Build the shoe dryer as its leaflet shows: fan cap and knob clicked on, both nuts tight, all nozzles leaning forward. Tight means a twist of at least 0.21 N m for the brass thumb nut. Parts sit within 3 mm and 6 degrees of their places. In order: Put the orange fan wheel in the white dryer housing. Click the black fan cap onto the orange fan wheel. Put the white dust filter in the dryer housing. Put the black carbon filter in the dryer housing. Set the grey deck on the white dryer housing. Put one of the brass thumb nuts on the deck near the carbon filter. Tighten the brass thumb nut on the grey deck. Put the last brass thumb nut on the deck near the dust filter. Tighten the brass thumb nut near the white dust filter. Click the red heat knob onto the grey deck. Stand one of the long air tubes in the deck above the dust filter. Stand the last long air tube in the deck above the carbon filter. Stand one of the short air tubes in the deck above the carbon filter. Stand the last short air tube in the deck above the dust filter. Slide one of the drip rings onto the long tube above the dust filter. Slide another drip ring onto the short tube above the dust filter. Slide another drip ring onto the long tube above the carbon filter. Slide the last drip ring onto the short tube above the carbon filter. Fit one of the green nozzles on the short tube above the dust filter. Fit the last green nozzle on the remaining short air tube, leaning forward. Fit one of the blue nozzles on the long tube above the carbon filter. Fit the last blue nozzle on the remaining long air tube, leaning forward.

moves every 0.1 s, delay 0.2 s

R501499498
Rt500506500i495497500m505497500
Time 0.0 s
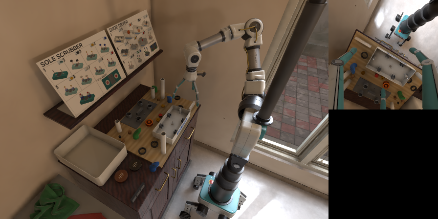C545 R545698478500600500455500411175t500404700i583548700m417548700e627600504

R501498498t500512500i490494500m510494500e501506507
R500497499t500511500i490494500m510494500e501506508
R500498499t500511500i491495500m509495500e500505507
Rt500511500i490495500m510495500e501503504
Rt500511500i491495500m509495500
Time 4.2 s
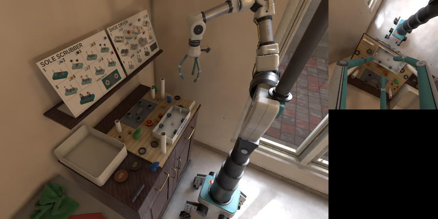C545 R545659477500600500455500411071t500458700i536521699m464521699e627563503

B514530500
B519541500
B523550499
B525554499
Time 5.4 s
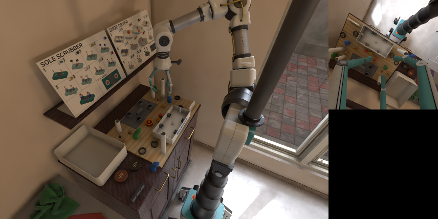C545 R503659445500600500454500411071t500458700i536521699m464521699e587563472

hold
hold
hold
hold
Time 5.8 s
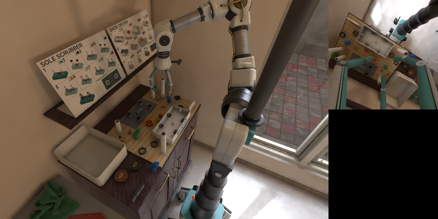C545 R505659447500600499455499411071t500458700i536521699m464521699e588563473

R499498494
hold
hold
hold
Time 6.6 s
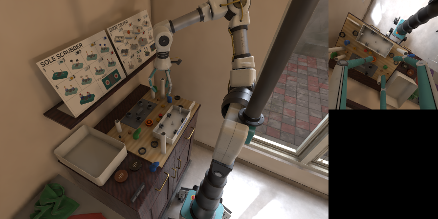C545 R504659446500600500455500411071t500458700i536521699m464521699e586563471

R504494516501501503500e516503505
R506492522501501504500e522503506
R508490528501501505500e527505508
R511489534501500505500e532507509
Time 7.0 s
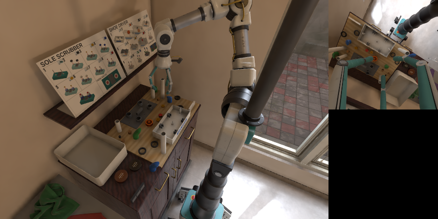C545 R505658450497600500454499411071t500458700i536521699m464521699e592563473

R514489538501500506500e536510510
R517489542501500506500e540513511
R519490544501500507500e543516512
R522493546501499508500e545520512
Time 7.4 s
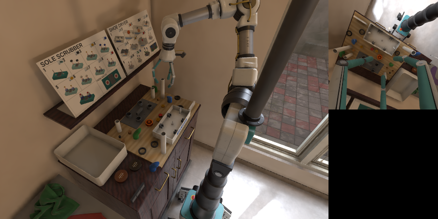C545 R508655461492600501454497411071t500458700i536521699m464521699e600565475

R524496547500499508500e547525513
R527501546500498508500e548531514
R528506544500497508500e547536515
R527512540499495508500e545541515
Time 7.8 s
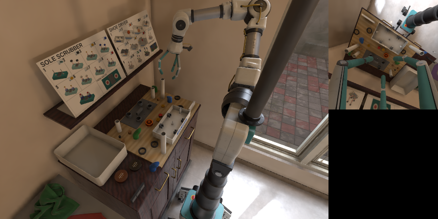C545 R514652479482598500455492411071t500458700i536521699m464521699e617572479

R526518536499493508500e541546515
R524523529498492507500
R521527521498491506500
R518529513497491504500e524554515
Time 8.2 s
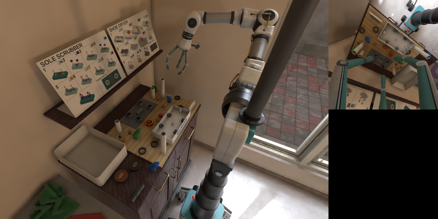C545 R525657496470595496463485408071t500458700i536521699m464521699e636591486

R514530505497490503500e517555515
R509530499496489502500e510557516
R502530493496487502500e503555516
R496530487497485502500e494553516
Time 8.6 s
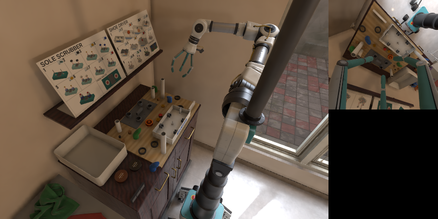C545 R531668500465593488476479405071t500458700i536521699m464521699e643610492

R490528482497483502500e489548515
R485526478498481502500e481545516
R481524476499480501500
R477521473501478501500
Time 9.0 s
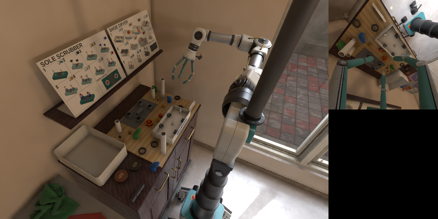C545 R530678497465591478492474404071t500458700i536521699m464521699e642625496

R475518470502477501500
R474514469503477501500e462525513
R474511469504477500500e460511512
R474507470506476500500e460504510
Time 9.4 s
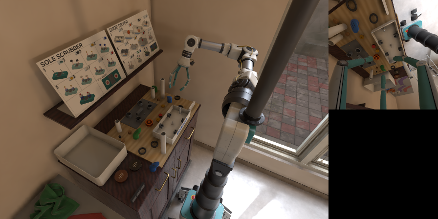C545 R522687487471591469518474405071t500458700i536521699m464521699e630640502

R475504471508476499500e457502509
R476502473509477499500e456499507
R478500476509478499500e458494505
R481498478510479499500e463489504
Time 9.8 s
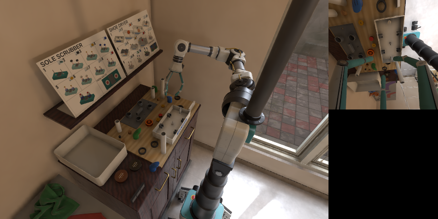C545 R514690477480593468546480413071t500458700i536521699m464521699e614644506

R483496481511480498500e463488502
R485494484511482498500e466485501
R487493486511484498500e469483500
R489494489511485498500e475483498
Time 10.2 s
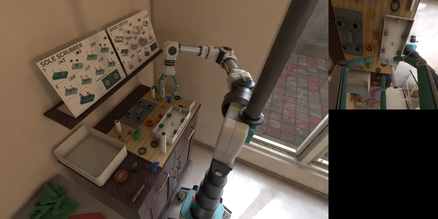C545 R506690469491597477569490429071t500458700i536521699m464521699e594640508

R491492491510487498500e476482497
R492493493509488498500e480484497
R493493495508490498500e484484497
R495494496508492498500e486488497
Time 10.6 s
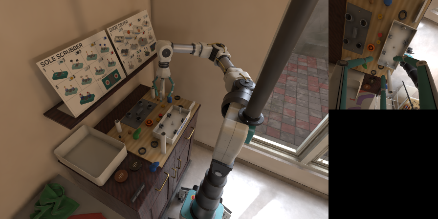C545 R502689467497599489581496442071t500458700i536521699m464521699e584633507

R496494497507494499500e489489497
R497495497505495499500e493492498
R498496498503496499500
hold
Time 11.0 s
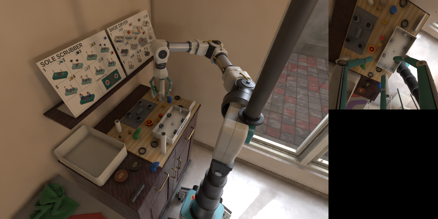C545 R500687466499600497586499449071t500458700i536521699m464521699e579629506

R500498498501499500500
hold
hold
hold
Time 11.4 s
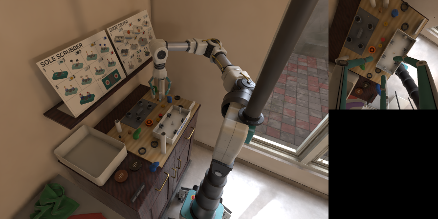C545 R500686466500600500588500452071t500458700i536521699m464521699e578628505

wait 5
R500490498
R499484498500501500500
R492497498500506500500
R486520500500510500500
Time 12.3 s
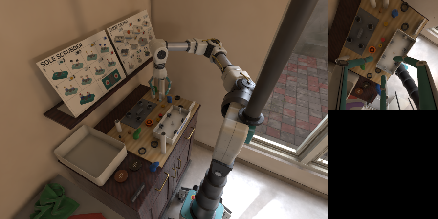C545 R500686466500600500588500452071t500458700i536521699m464521699e578627505

R480544501500514500500
R477556502500515500500
R477562501501516501500e485522497
R477563501501516501500e487521497
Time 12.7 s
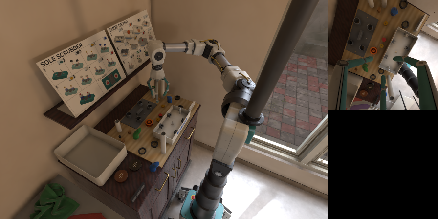C545 R494693467501600499581499441071t500458700i536521699m464521699e572631504

R478563501501515501500
R479563501500515501500
R480560501500514501500
R483555501500512501500
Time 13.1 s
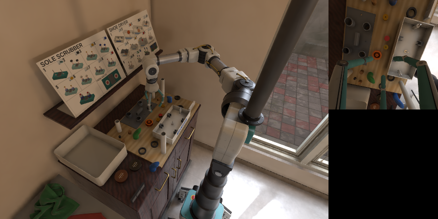C545 R486717468501600500568500427071t500458700i536521699m464521699e566640502

R487546500501509501500
R491537499501507501500
R495526499
R498517499500502501500
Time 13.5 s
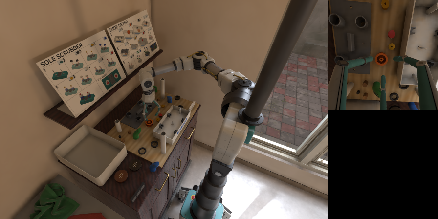C545 R480735468501600500558499418071t500458700i536521699m464521699e561647500

R500508499
R501503499
hold
hold
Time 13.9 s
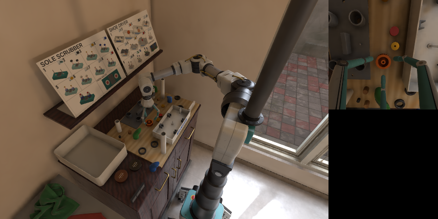C545 R478743469500600500555500416071t500458700i536521699m464521699e560650499

hold
R500506499
R500513499
R501518499
R501517499t500503500i498499500m502499500
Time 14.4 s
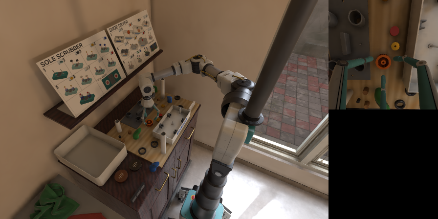C545 R478743469500600500555500416071t500458700i536521699m464521699e560651499

R501514498t500509500i493496500m507496500
R500509498t500512500i490494500m510494500
R500505498t500506500i495497500m505497500
Rt500508498i490494498m510494498
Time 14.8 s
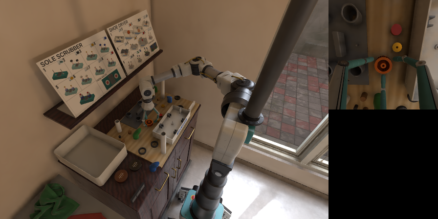C545 R478750469500600500554500416064t500462700i533519699m467519699e559654498

Rt500517495i478488493m521487493
Rt500527492i466481488m533481488
Rt500526492i466480487m534480487
hold
